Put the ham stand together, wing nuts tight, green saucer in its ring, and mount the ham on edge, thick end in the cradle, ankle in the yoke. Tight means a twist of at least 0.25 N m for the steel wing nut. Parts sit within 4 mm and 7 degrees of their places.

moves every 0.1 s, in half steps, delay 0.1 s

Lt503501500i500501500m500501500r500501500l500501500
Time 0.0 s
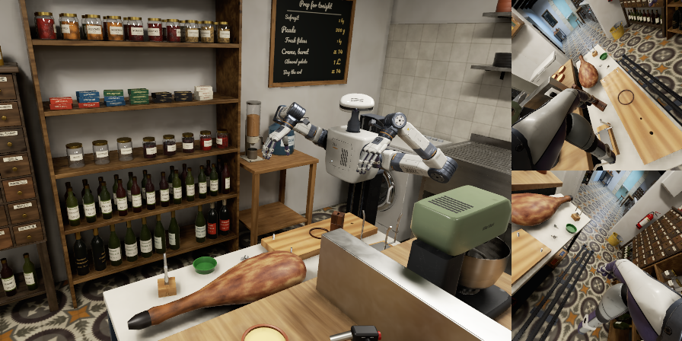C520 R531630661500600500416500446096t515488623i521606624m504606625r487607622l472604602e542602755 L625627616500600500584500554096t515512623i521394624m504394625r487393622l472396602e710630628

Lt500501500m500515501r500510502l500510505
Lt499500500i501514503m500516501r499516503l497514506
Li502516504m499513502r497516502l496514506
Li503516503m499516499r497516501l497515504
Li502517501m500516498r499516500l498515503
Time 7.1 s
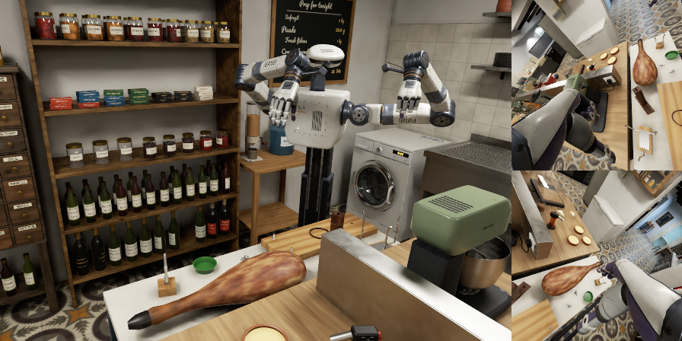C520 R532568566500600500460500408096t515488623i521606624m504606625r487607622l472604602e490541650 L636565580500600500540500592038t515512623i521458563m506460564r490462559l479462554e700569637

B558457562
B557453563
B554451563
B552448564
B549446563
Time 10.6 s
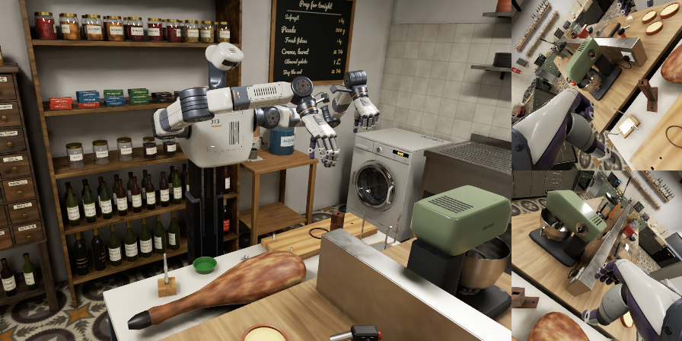C520 R557589521500600500562500422067t515506625i521588626m504588625r488588622l473591608e459550525 L610588598510599503478499598038t515512623i521458563m506460564r490462559l479462554e591589685

R539580550500480500500t501517499i500490500m500493500 L542590491503528483500e486558504
R542580547500482500500t499495500i500500499m500497500 L543592488500526482500e484554503
R545582548502482499500i500501500 L543594488500524480500e482554504
R543580548501482497500e536560512 L540592490500522480500
R540580547499482498500e535574512 L537592489500522480500
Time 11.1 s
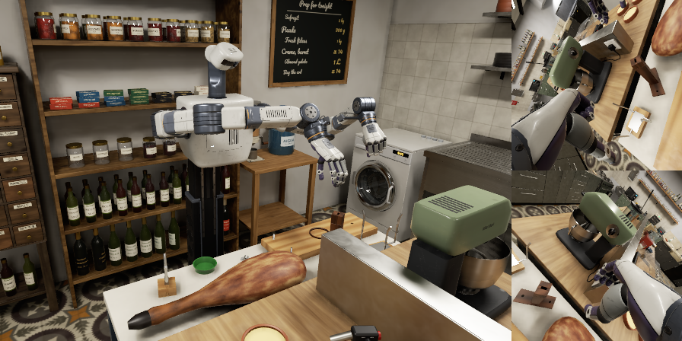C520 R568611534499600500575501434056t515513624i521583625m504584625r488585622l472587609e468561527 L622613595526596500503499600038t515512623i521458563m506460564r490462559l479462554e587605685

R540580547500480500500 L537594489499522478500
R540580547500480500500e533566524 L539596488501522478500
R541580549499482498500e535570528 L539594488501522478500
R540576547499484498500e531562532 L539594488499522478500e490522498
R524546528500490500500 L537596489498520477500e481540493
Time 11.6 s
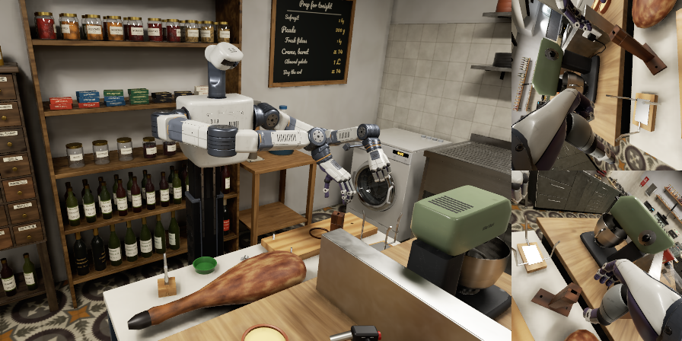C520 R579633548500600500586500449060t515509624i521584626m504584625r488585622l472587609e478580533 L633638592544590493523496597038t515512623i521458563m506460564r490462559l479462554e582616686

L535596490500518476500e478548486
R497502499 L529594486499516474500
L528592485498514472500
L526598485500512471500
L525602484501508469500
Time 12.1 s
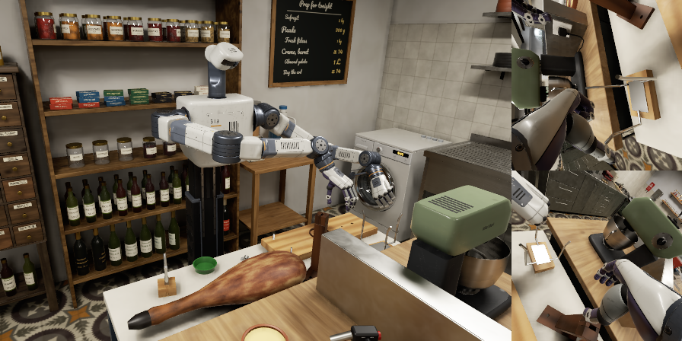C520 R582639551500600500588500452060t515509624i521584626m504584625r488585622l472587609e481585536 L643664588561578484538489592038t515512623i521458563m506460564r490462559l479462554e577627682

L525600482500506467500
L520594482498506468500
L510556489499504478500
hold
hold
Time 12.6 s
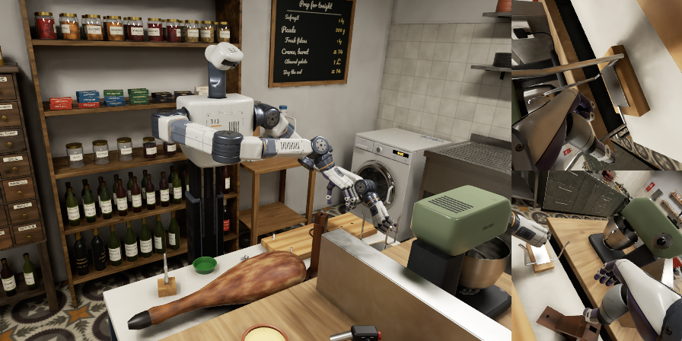C520 R582639551500600500588500452060t515509624i521584626m504584625r488585622l472587609e481584536 L650687584578559480539479590038t515512623i521458563m506460564r490462559l479462554e571638676

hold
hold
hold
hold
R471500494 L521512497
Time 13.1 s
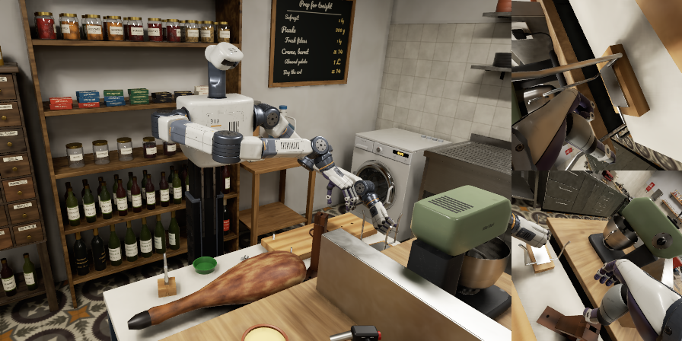C520 R582639551500600500588500452060t515509624i521584626m504584625r488585622l472587609e481584536 L650687584578559480539479590038t515512623i521458563m506460564r490462559l479462554e571638676

R441498488 L539526495
R429500481502502499500e444516447 L545528492
R434502482502504499500e448526456 L542528491500498500500
R460500490e468516475 L533524495
R486500498 L527518501
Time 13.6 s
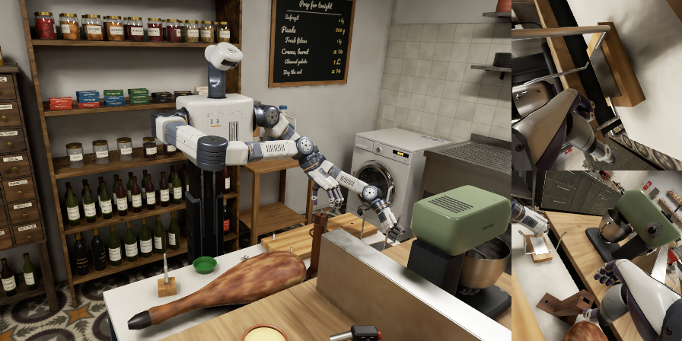C520 R567639548501600500587499451060t515509624i521584626m504584625r488585622l472587609e470587526 L660694583578559480538479590038t515512623i521458563m506460564r490462559l479462554e574639667

L522512505
L516508506
L508504503
L502500499500500500500
R500498500 L500500500
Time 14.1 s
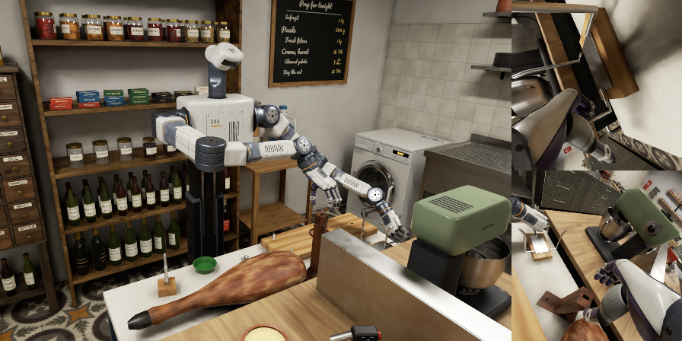C520 R566639548500600500587500451060t515509624i521584626m504584625r488585622l472587609e468587525 L664696583579559480538479590038t515512623i521458563m506460564r490462559l479462554e575639662

hold
hold
hold
Lt500489502
Lt499481502i499500500
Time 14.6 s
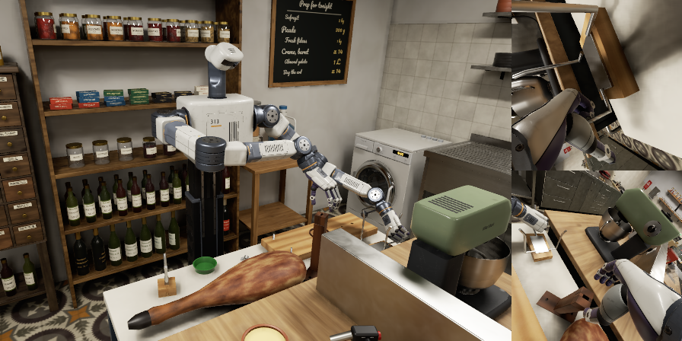C520 R567638548500600500587500451060t515509624i521584626m504584625r488585622l472587609e469587525 L664696583578559480538479590038t515512623i521458563m506460564r490462559l479462554e575639662

Lt498472503
Lt499468502
Lt502466498
Lt506463491i501500500
Lt506463487
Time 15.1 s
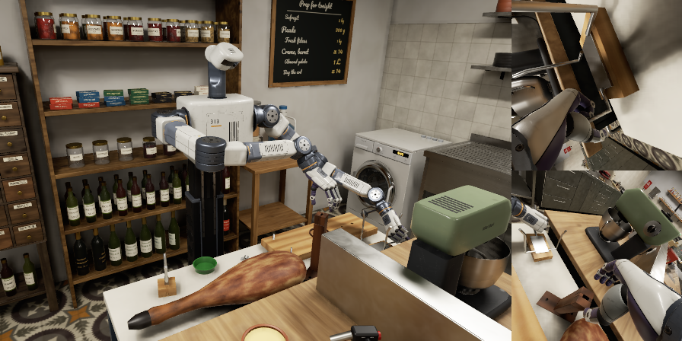C520 R567638548500600500587500451060t515509624i521584626m504584625r488585622l472587609e469587525 L664696584578559480538479590000t514471626i520456563m506459564r490462559l479462554e575639662

Lt506466483i501504500m499502499
L497502499t505469480i501505499m499503499
Lt503472478i500506498m499505499
Lt502475480m500505499
Lt500480483i498506497
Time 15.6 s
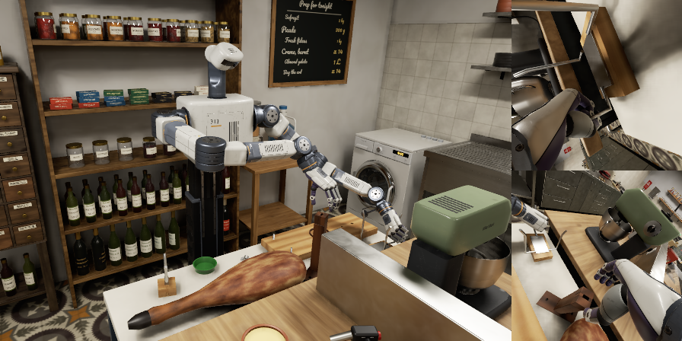C520 R567638548500600500587500451060t515509624i521584626m504584625r488585622l472587609e469587525 L664695584578559480539479590000t520438608i522455563m505459564r490462559l479462554e576639662

hold
L497502499499500503500
L496500497t499483487i499504500m501502501l499500500
L496496497499500503500t498483487i499505499m502503501
L496494497497498504500t498483487i499506498m503504502
L497490499495498504500m503504501
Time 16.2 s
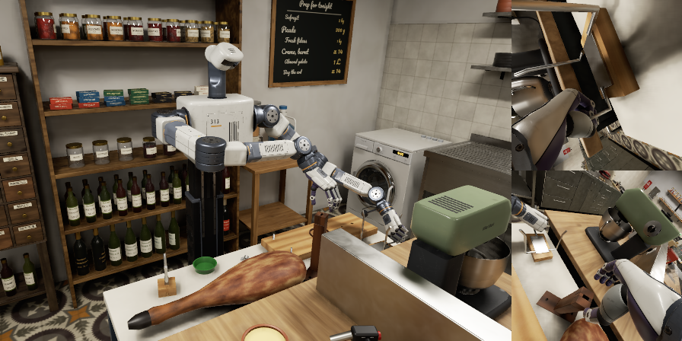C520 R567639548500600500587500451060t515509624i521584626m504584625r488585622l472587609e469587525 L664696583577560479539480590000t517435604i521455563m505458564r490462559l478462554e576639662

L497484499496500506500i500506498m503505500
L498480501m502505499
L500480500498500505500
L500482500
L498476501
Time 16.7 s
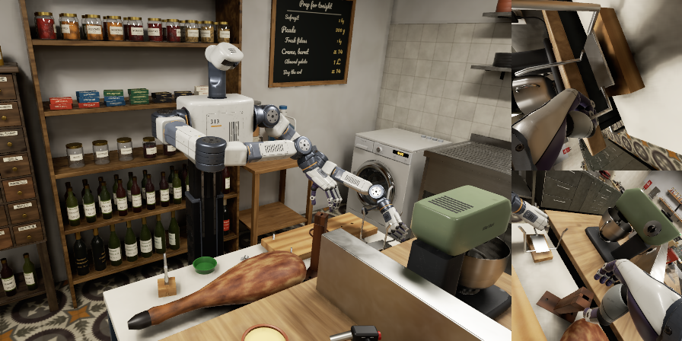C520 R567639548500600500587500451060t515509624i521584626m504584625r488585622l472587609e469587525 L664693583576561478540482590000t517435605i521455563m506458564r490462559l478462554e576638663

L498476501500500504500
L498474501
L498476501
L500478500500500504500
L500486500
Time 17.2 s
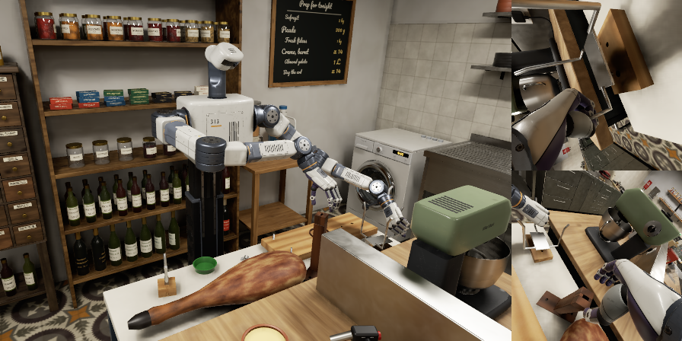C520 R567639548500600500587500451060t515509624i521584626m504584625r488585622l472587609e469587525 L663687583576561478540483590000t517435605i521455563m506458564r490462559l478462554e577636666

L498488501
L498492501
hold
hold
hold
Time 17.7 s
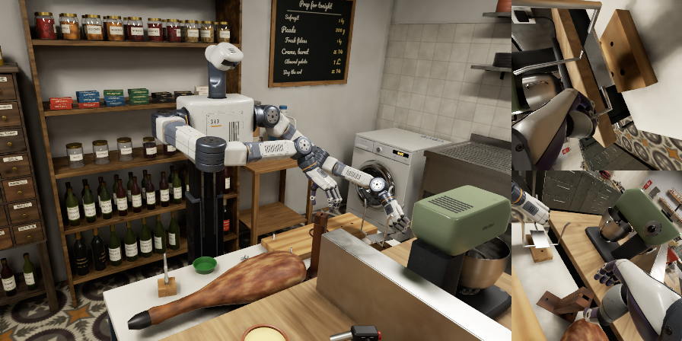C520 R567639548500600500587500451060t515509624i521584626m504584625r488585622l472587609e469587525 L664685583575562479540483590000t517435605i521455563m506458564r490462559l478462554e578635666

L494498510
L490496520499498503500
L488496535
L484496545501498502500
L480498556503496501500
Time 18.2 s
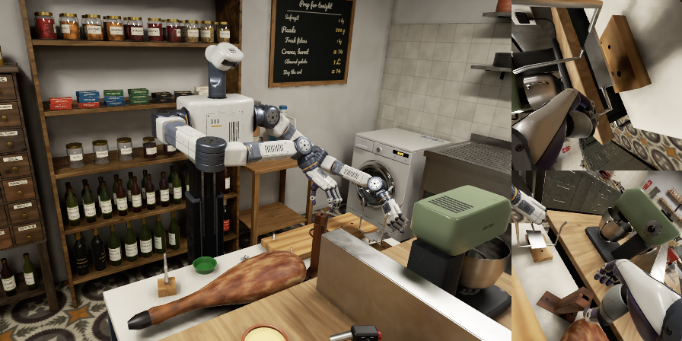C520 R567639548500600500587500451060t515509624i521584626m504584625r488585622l472587609e469587525 L662685589576562479539483591000t517435605i521455563m506458564r490462559l478462554e576634674

L478496566503496501500
L475496569503496501500
L473496570503496501500
L473498570501494502500
L473500568501494502500
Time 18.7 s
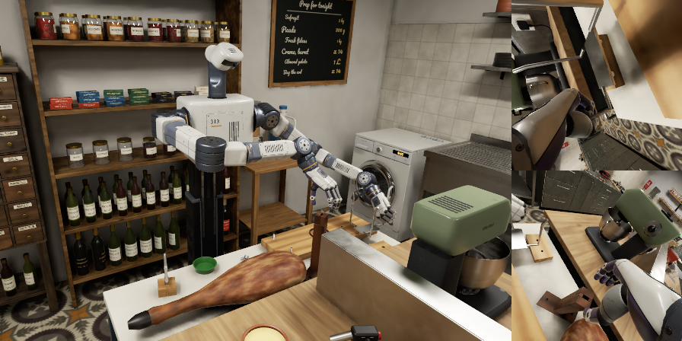C520 R567639548500600500587500451060t515509624i521584626m504584625r488585622l472587609e469587525 L656684605578561484535480591000t517435605i521455563m506458564r490462559l478462554e571630688

L472502566501496502500
L470502567501496502500
L468504568499494503500
L467504566497492504500
L471504556496494502500
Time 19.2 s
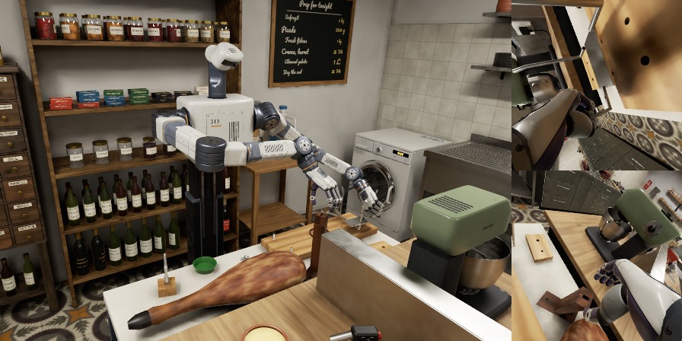C520 R567639548500600500587500451060t515509624i521584626m504584625r488585622l472587609e469587525 L648685625579560488530479593000t517435605i521455563m506458564r490462559l478462554e557627705

L475504545496496502500
L480504534497496504500
L486502522
L493500512
hold
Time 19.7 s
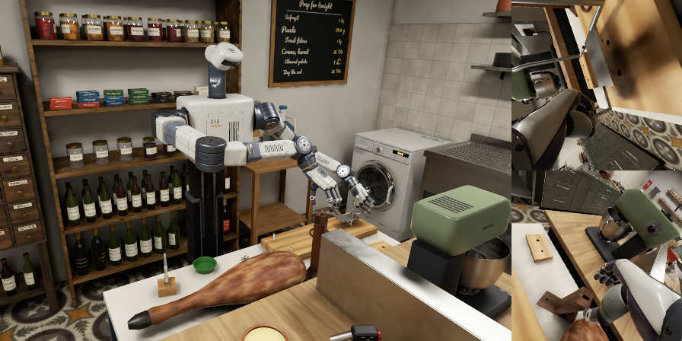C520 R567639548500600500587500451060t515509624i521584626m504584625r488585622l472587609e469587525 L642687635580559489527481594000t517435605i521455563m506458564r490462559l478462554e550628709

hold
hold
L500502500499498503500
L500504500498496501500
L500504500500494500500
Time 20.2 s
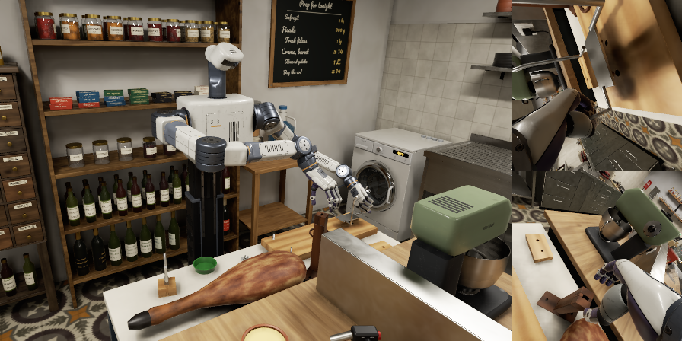C520 R567639548500600500587500451060t515509624i521584626m504584625r488585622l472587609e469587525 L642687636580559490526481595000t517435605i521455563m506458564r490462559l478462554e550628709

L500504500501494502500
L500506500
L500508500499496503500
L500508500
L498508501
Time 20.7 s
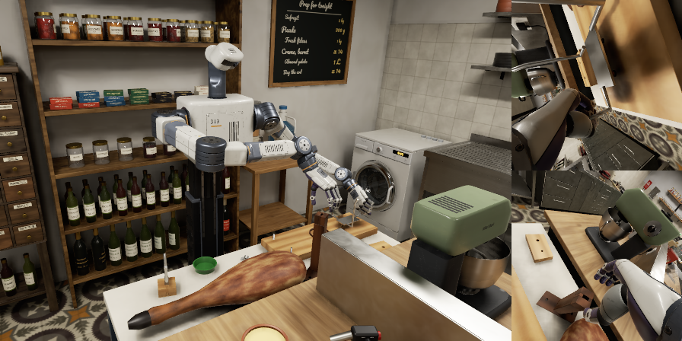C520 R567639548500600500587500451060t515509624i521584626m504584625r488585622l472587609e469587525 L643689636581558494521480596000t517435605i521455563m506458564r490462559l478462554e549629708

L497508499
L497510499
L498512501
L498512501
L499510498
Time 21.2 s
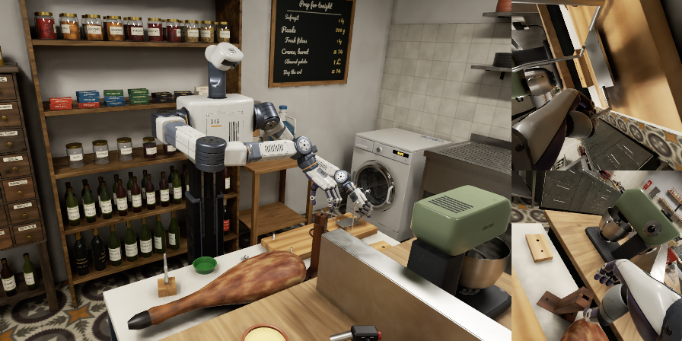C520 R567639548500600500587500451060t515509624i521584626m504584625r488585622l472587609e469587525 L643693636581558494521480596000t517435605i521455563m506458564r490462559l478462554e549631707

L499508498
L498506501
L498506501
hold
hold
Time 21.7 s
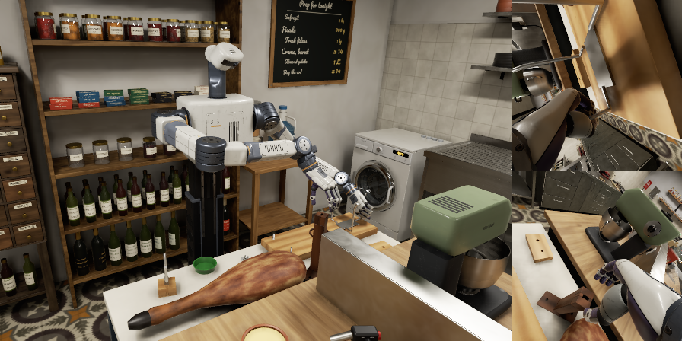C520 R567638548500600500587500451060t515509624i521584626m504584625r488585622l472587609e469587525 L643695636581558494521481596000t517435605i521455562m506458564r490462559l478462554e549632706

hold
Lt494520514i500504500m498504500
Lt496524512i500505499m497505500
Lt499527510i501506498
R500500500 Lt505535508i501505499m499504500
Lt507539507i500504501m501501500
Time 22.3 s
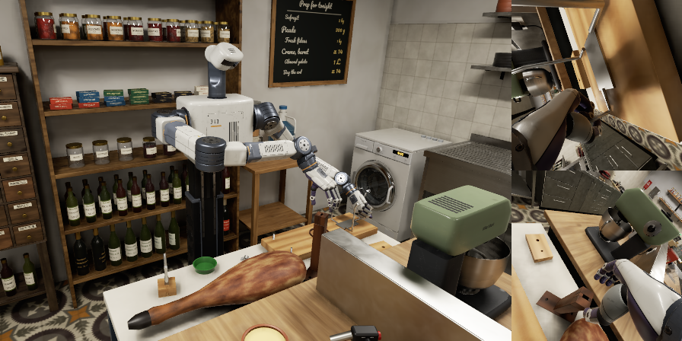C520 R567639548500600500587500451060t515509624i521584626m504584625r488585622l472587609e469587525 L642695636580559494522481596000t514459617i521459562m504462564r490462559l478462554e549632706

L502500504500500496500t504537503i499501503m502498500
Lt496525500i498498504
Lt493515499i498496504m501498500
Li499495503m500499500
Lt497502500i500496501m500499500
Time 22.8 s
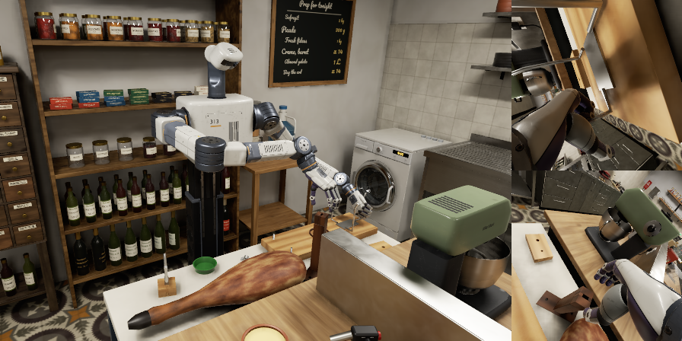C520 R566639548500600500587500451060t515509624i521584626m504584625r488585622l472587609e469587525 L642695636582558494521480596034t514508623i519457565m505460564r490462559l478462554e549632706

Li501498498m500499500
Lt499499500i501502497m500499500
R500504500t500501500r500497500l500497500 Lt501500500i501503498
R500526500t501508500i500497500m500498500 Lt502502500
R500550500t500503500m500497500r500497500 Li500501500m500501500
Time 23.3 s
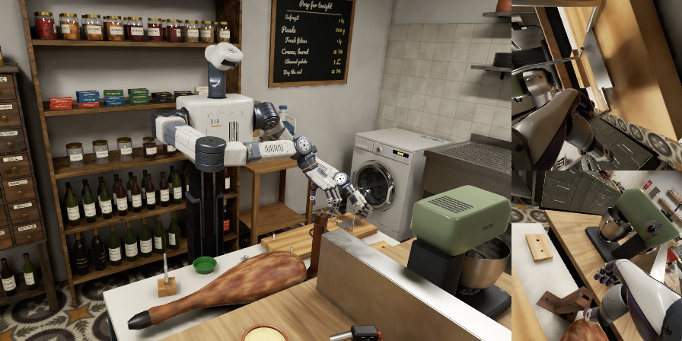C520 R567639548500600500587500451059t515510624i521584626m504584625r488584622l472585609e469588525 L643695636582557494521480596036t513509623i521457564m505459564r490462559l478462554e549632706

R500556500t501510500i500495500m500497500 Li500502500
R500550500t500498500i500499500m500499500e498540505
R500544500e497550508 Li500503499
R500540500498500501500e497542508
R500524500
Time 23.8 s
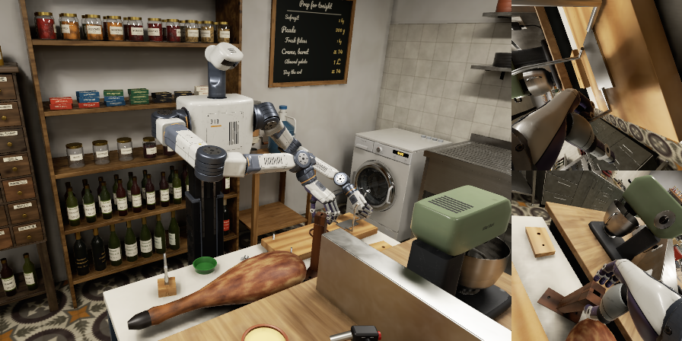C520 R566652547500600500587500451052t515514624i521580626m504581625r488582622l472584609e468597526 L643695636582558494521480596037t514511623i521459564m505460564r490462559l478462554e549632706

L501500502i499500500
Li499498500
Li500497501
Rt500506500i500494500m500494500r500494500l500493500 Li500497501
Rt500512500i500488500m500488500r500488500l500487500 Li501498501
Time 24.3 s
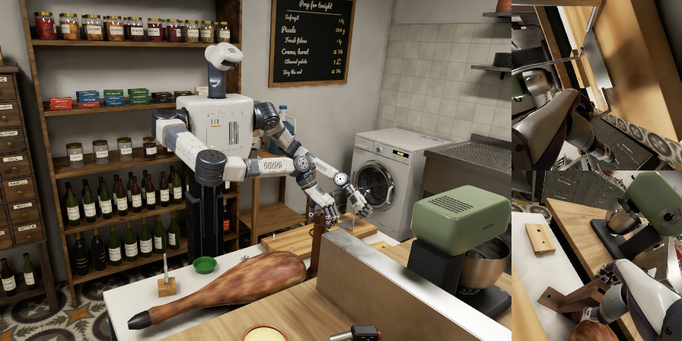C520 R566655548500600500587500451054t515512624i521581626m504581625r488582622l472584609e468599527 L643695636582557494521480596038t514511623i520457564m505460564r490462559l478462554e549632706

Rt500512500i500489500m500488500r500489500 Li500501500
Rt500503499i500499499m500501500r500496500l501497500
Rt501514497i500496498m500502499 Lt501501500
R500502500t502528492i499488497m500497498
R500500500t503533489i499482496m500492498 Li500501499
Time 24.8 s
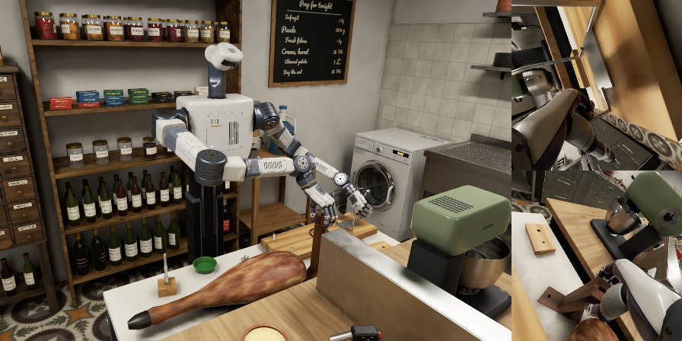C520 R566655547500600500587500451037t515521624i521573625m504574625r488571622l473573609e468599527 L643695636582558494521480596038t514512623i520457564m505460564r490462559l478462554e549632706

R500488500t503530490i499480495m500491498
R500476500t503532488i500475493m500486497r500495500l500496500
R502462499l500495500 Li501501500
R501448502500498500500 Li501501501
R500438509500492500500t503531489i499478494m501488496
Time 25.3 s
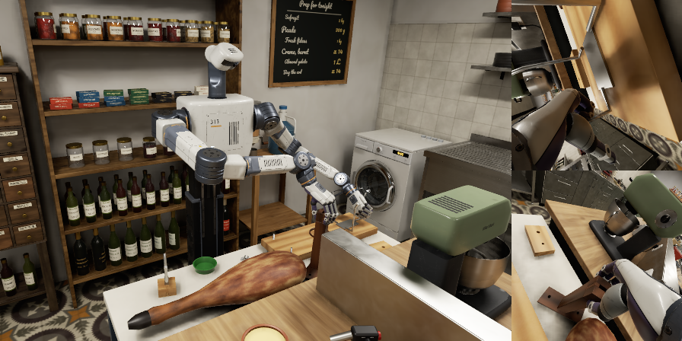C520 R567649547500600500587500451034t515524624i522573625m504573625r488567622l473569609e468595526 L643695636582557494521480596038t515512623i521458563m505460564r490462559l478462554e549632706

R501436515500486500500t503528491i499481496m501489497 Li500501501
R500446524500476500500t503525492i499483496m500490497
R499460531500466500500t503523493i499484496m500491497 Li499500501
R497472535500462500500t502520494i499486496
R495480536500462500500t502519495i499485497m500492498 Li498499500
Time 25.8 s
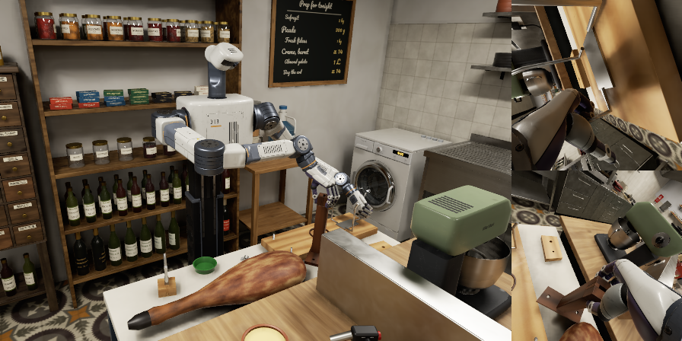C520 R566636553500600500596500471034t515524624i521573626m504573625r488567622l473569609e467589524 L643695636582558494521480596038t515512623i521458564m505460564r490462559l478462554e549632706

R487484537501462502500t502518495
R478486537501462502500t502520495e489480490
R468490540502462499500e476480482 Li501501499
R458494538502462499500 Li503502499
R446500541500462500500
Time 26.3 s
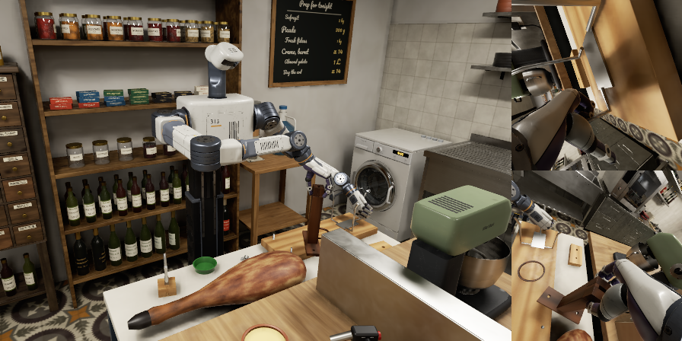C520 R562633562500600500600500503035t515523624i521572626m504572625r488567622l473569609e464586521 L643695636582557494521480596039t515512623i519457563m505460564r490462559l478462554e549632706

R437502541500462500500 Li503502500
R429504542501462502500 Li501501501
R425506542501462502500 Li499501502
R421506544500462500500 Li497500502
R428506540500464500500
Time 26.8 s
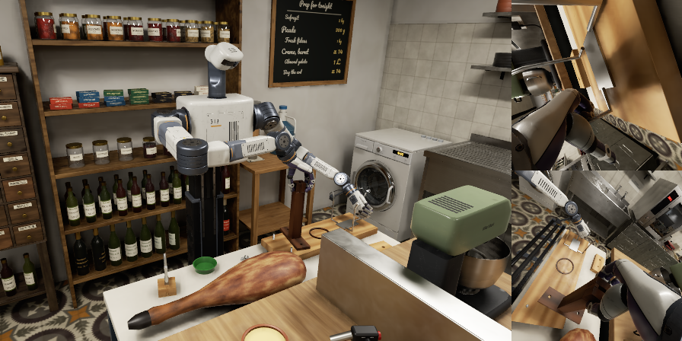C520 R544634573500600500592500539035t515522624i521572626m504572625r488567622l473569609e455587516 L643695636582558494521480596038t515512623i522459563m505460564r490462559l478462554e549632706

R455504526501478502500 Li497499501
Rt501520495i500487497m500494498 Li498499500
Li499499499
Li501501498
Li503502498
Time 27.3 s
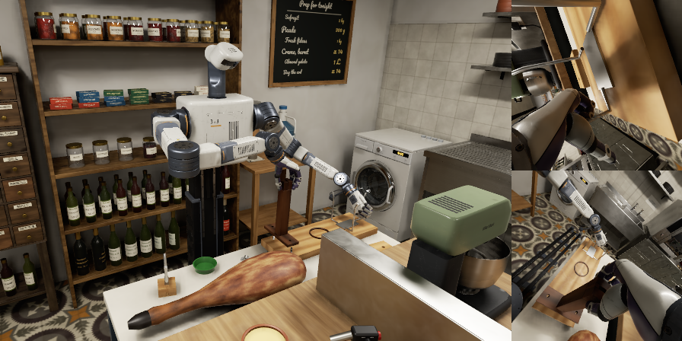C520 R534635579500600500585500553035t515522624i521572626m504572625r488567622l473569609e450589514 L643695636582557494521480596039t515512623i519457564m505460564r490462559l478462554e549632706

hold
Li503502499
Li502502501
Li500501502
Li498500503
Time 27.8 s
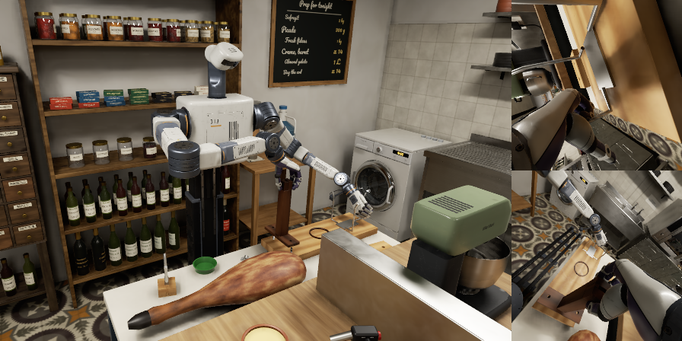C520 R534635579500600500585500553035t515522624i521572626m504572625r488567622l473569609e450589514 L643695636582558494521480596038t515512623i523459562m505460564r490462559l478462554e549632706

Li497499503
Li497499503
R501502502 Li498499501
R502508504500498500500 Li499500500
R503512505 Li500501498
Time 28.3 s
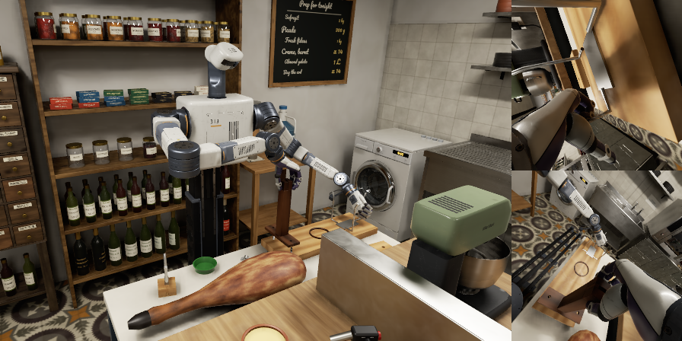C520 R534635579500600500585500553035t515522624i521572626m504572625r488567622l473569609e450589514 L642695636582558494521480596039t515512623i519457565m505460564r490462559l478462554e549632706

R503512505 Li502502496
R501508506 Li503503495
R500504504
Li502502499
Li501501501
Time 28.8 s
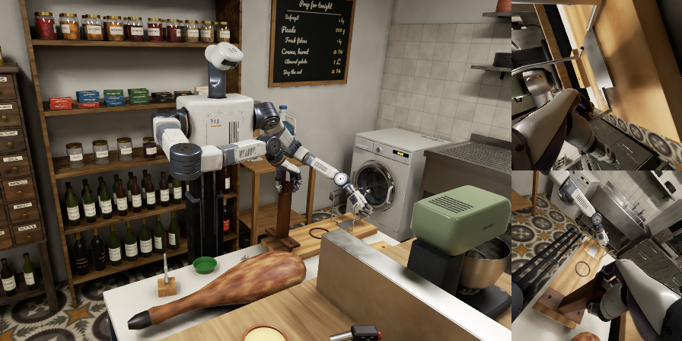C520 R535638580500600500584500554035t515522624i521572626m504572625r488567622l473569609e451591515 L643695635582557494521480596038t515512623i522459561m505460564r490462559l478462554e549632706

Li499499504
Li498498506
Li498498506
Li498498504
Li498500501
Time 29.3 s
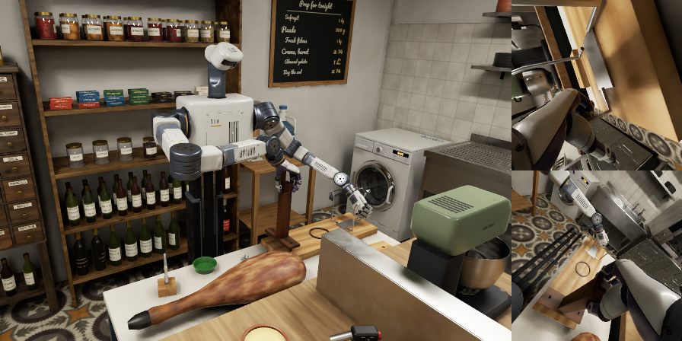C520 R534638580500600500584500554035t515522624i521572626m504573625r488567622l473569609e451591515 L643695636582558494521480596039t515512623i521457566m505460564r490462559l478462554e549632706

Rm501493498 Li498502497
Li500503495
R501496497 Li502502494
R504496494500498500500 Li503501494
R504496494 Li503501495
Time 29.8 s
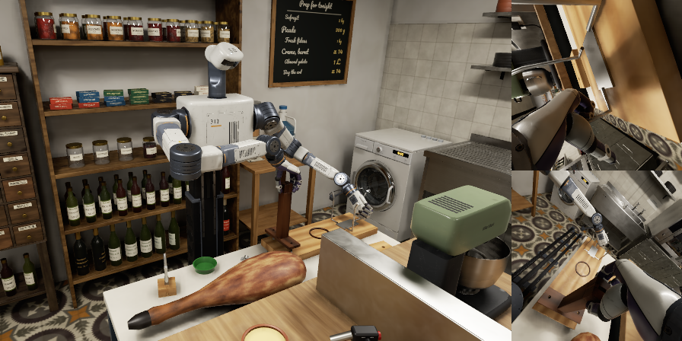C520 R535638580500600500584500554035t515522624i521572626m505572625r488567622l473569609e451591514 L643695636582557494521480596038t515512623i520458563m505460564r490462559l478462554e549632706

R503498496 Li503501498
Li501501502
Li499501507
Li497500507
Li497499507
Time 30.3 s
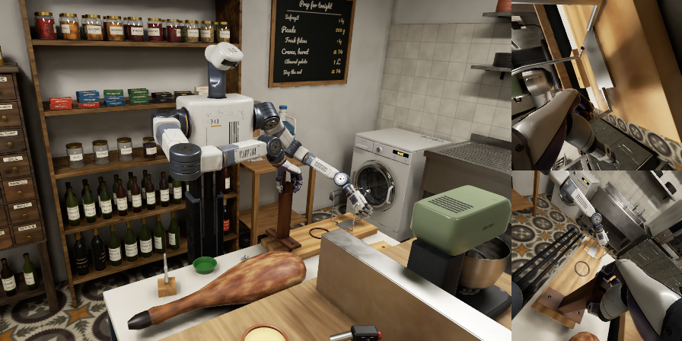C520 R535638579500600500584500555035t515522624i521572626m505573625r488567622l473569609e450591514 L643695636582558494521480596038t515512623i522459562m505460564r490462559l478462554e549632706

Li498499505
Li498500502
Li499501497
Li501501493
Li503500493
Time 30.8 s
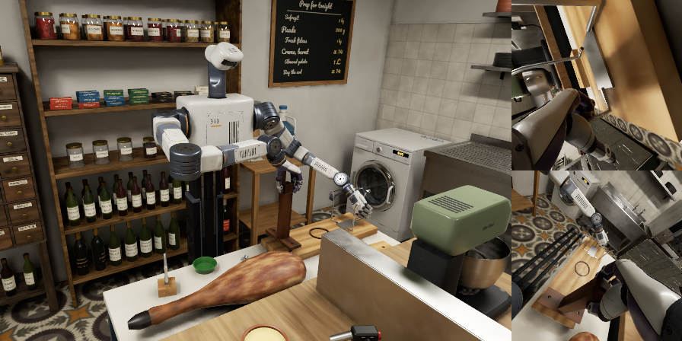C520 R535638579500600500584500555035t515522624i521572626m505573625r488567622l473569609e450591514 L643695636582558494521480596039t515512623i519457568m505460564r490462559l478462554e549632706

R499498503 Li503500493
R497498504500504500500 Li502501498
R497498504 Li501502501
Li499502504
Li498500506
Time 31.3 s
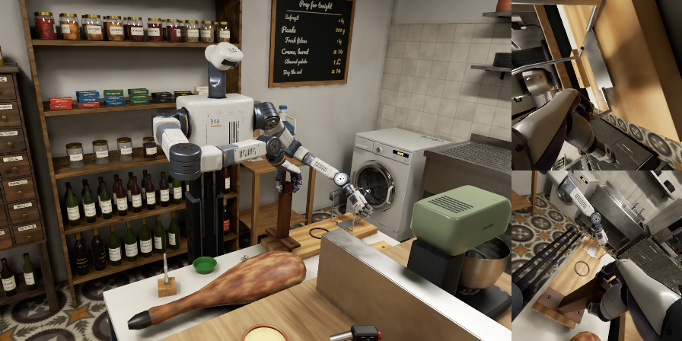C520 R535638579500600500585500553035t515522624i521572626m505573625r488567622l473569609e450590514 L643695636582558494521480596038t515512623i522458560m505460564r490462559l478462554e549632706

Li497500507
Li498499506
Li498500504
Li500502499
Li502502494
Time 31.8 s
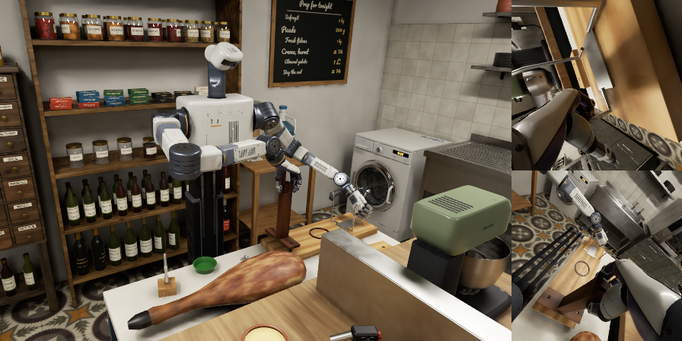C520 R535638579500600500585500553035t515522624i521572626m505573625r488567622l473569609e450590514 L643695636582558494521480596039t515512623i519457569m505460564r490462559l478462554e549632706

Rt503520495m500492497 Li502501493
Li503500493
Li503500494
Li502500498
Rt501522494i499486496 Li499501501
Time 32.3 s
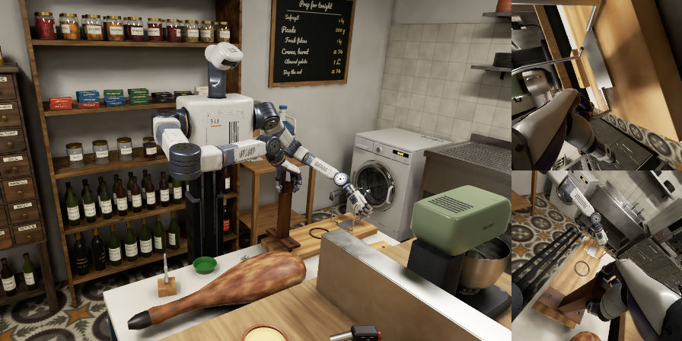C520 R535638579500600500585500553035t516522624i521572626m505572625r488567622l473569609e450590514 L643695636582557494521480596039t515512623i522457560m505460564r490462559l478462554e549632706

R499502503 Li497501505
R499506503500498500500 Li497500507
R498508501t502523494i499485497 Li498499507
R500510500500498500500t502524493i499485496 Li498499506
R500510500t502525493 Li499501504
